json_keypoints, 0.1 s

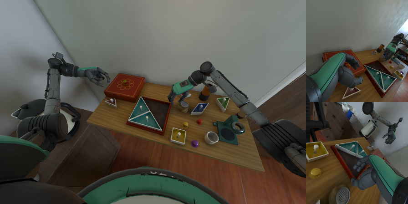R 484 -70 94, 0 7 -100, -29 95 7, 28, tips 15 26 124, 24 69 126, 7 69 126, -10 41 66, -22 40 59. L 506 341 173, -33 -75 -57, -92 40 0, 30, tips 15 -24 124, 23 -69 125, 7 -69 126, -10 -41 66, -21 -39 59. Base. Head 8 48. Camera 95 10 543, 63 9 -77, 13 -99 -1
{"right": {"points": [484.1, -78.9, 213.7, 491.5, -93.2, 92.4, 477.4, -47.4, 95.7], "thumb": [14.8, 25.7, 124.1], "index": [24.2, 68.7, 125.8], "middle": [6.5, 68.8, 125.7], "ring": [-9.9, 40.5, 65.7], "little": [-21.6, 39.6, 59.3]}, "left": {"points": [544.6, 431.2, 241.4, 482.7, 350.6, 172.9, 528.4, 330.8, 173.0], "thumb": [14.7, -24.3, 124.2], "index": [23.3, -69.3, 125.5], "middle": [6.6, -68.9, 125.7], "ring": [-9.6, -40.6, 65.5], "little": [-21.5, -39.0, 59.4]}, "base": [0.0, 0.0, 0.000], "head": [0.132, 0.840]}

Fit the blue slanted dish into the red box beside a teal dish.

{"right": {"points": [492.7, -128.4, 212.5, 499.7, -146.0, 91.6, 484.8, -100.3, 93.6], "thumb": [14.8, 25.5, 124.1], "little": [-21.6, 39.7, 59.1]}, "left": {"points": [544.7, 431.1, 241.4, 482.7, 350.6, 172.8, 528.6, 330.7, 172.9], "thumb": [14.9, -24.6, 124.1], "middle": [6.6, -69.0, 125.7], "ring": [-9.7, -40.7, 64.7], "little": [-21.0, -39.1, 58.8]}, "base": [-0.1, -0.1, 0.000]}
